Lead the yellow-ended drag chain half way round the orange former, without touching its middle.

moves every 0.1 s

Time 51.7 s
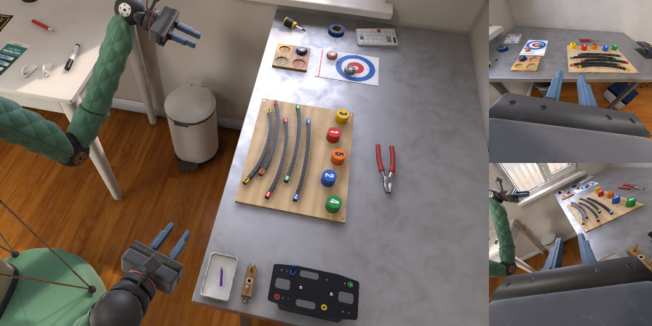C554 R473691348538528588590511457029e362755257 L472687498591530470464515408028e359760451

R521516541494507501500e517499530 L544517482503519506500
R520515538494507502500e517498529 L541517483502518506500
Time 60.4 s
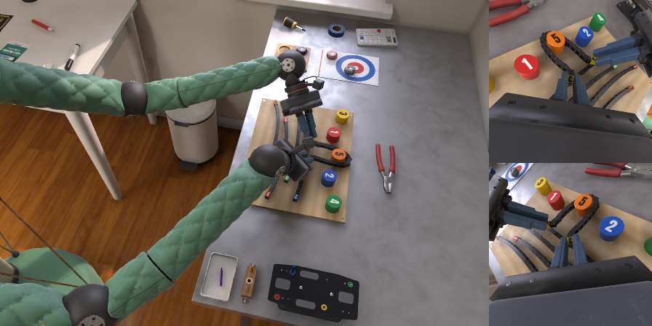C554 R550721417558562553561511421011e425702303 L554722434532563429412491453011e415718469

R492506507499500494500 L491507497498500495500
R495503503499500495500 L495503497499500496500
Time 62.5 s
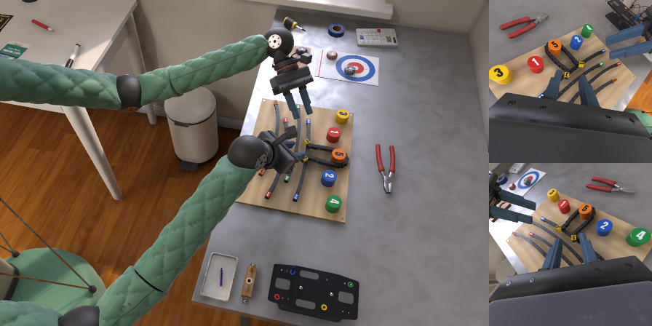C554 R540704412562559552561505421033e424705293 L547705444535560428412495453033e410718476

R481475485 L489474519
R486483488 L492482515
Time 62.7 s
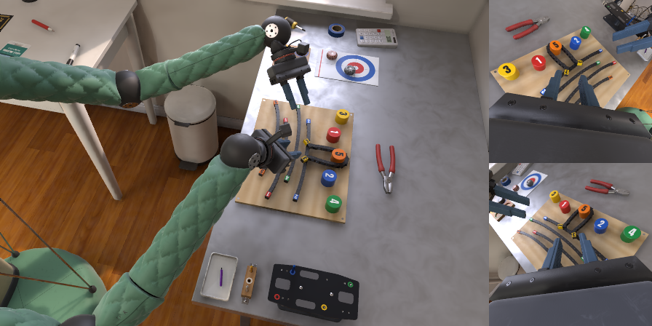C554 R537700409562559552561505421033e424705289 L545700448535560428412495453033e409716479

R492490494 L495490507
L497495502
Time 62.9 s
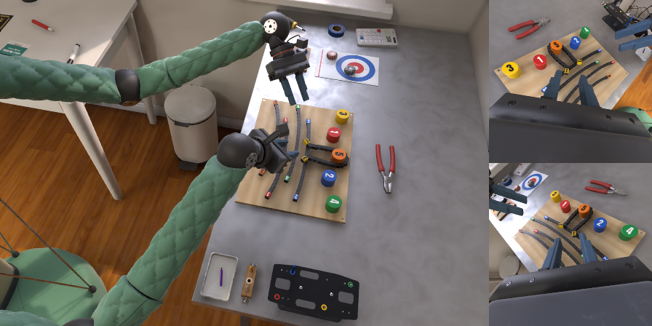C554 R535699408562559552561506421033e424705287 L544699449535560428412495453033e409716480

hold
hold
L499497499
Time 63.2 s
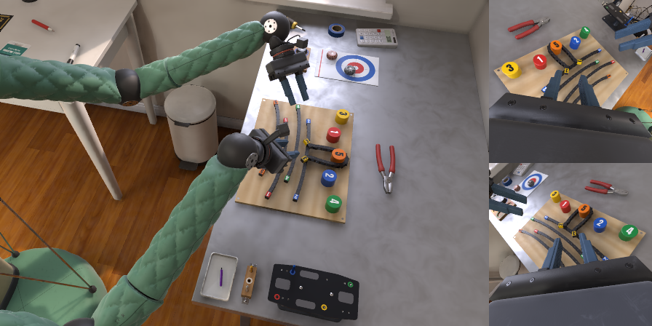C554 R536699408561559552561506421033e424705287 L544699449535560428412495453033e409716480

hold
R498498499
hold
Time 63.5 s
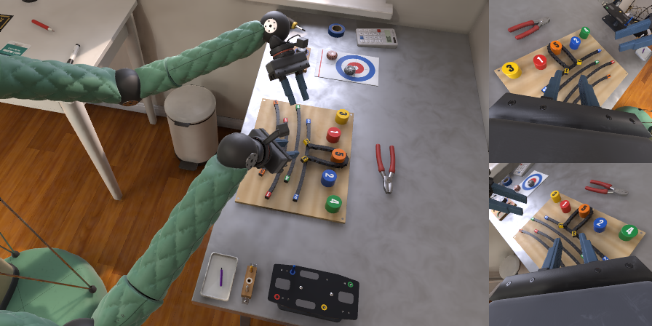C554 R535699408561559552561506421033e424705287 L545699449535560428412495453033e409715480

L499497500
hold
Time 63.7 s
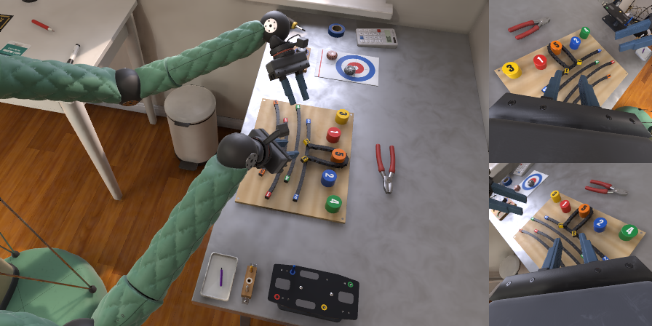C554 R535699408561559552561506421033e424705287 L545699449535560428412495453033e409715480

hold
hold
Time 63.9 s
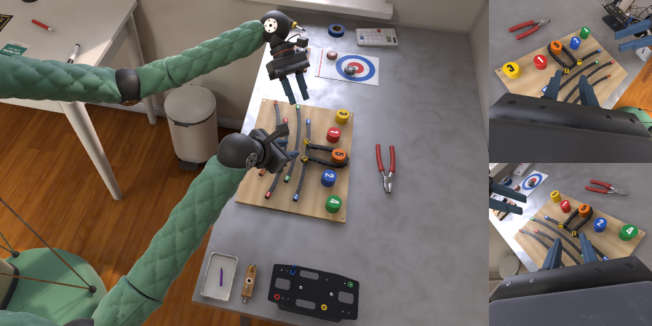C554 R535699408561559552561506421033e424705287 L545698449535560428412495453033e409715480

hold
hold
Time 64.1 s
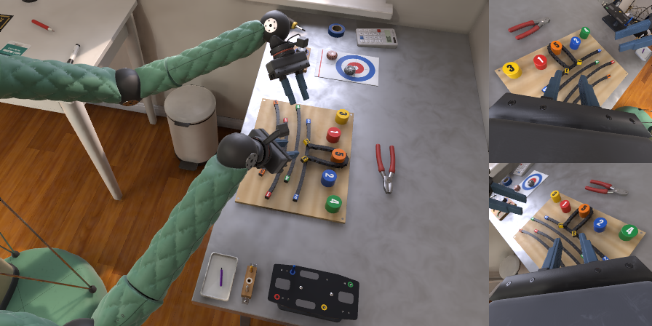C554 R535699408561559552561506421033e424705287 L545698449535560428412495453033e409715480

hold
hold
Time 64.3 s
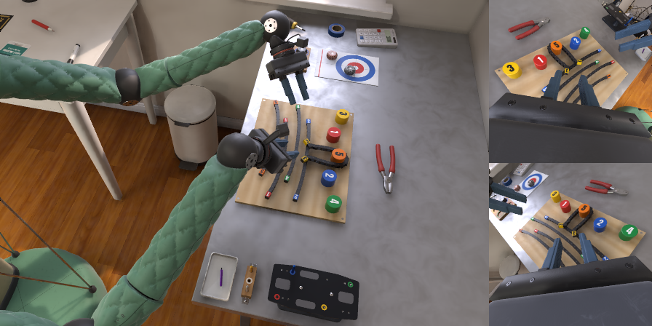C554 R535699408561559552561506421033e424705287 L545698449535560428412495453033e409715480

hold
hold
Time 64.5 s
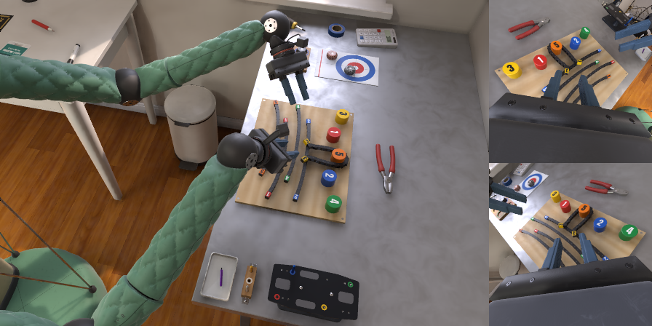C554 R535699408561559552561506421033e424705287 L545698449535560428412495453033e409715480

done
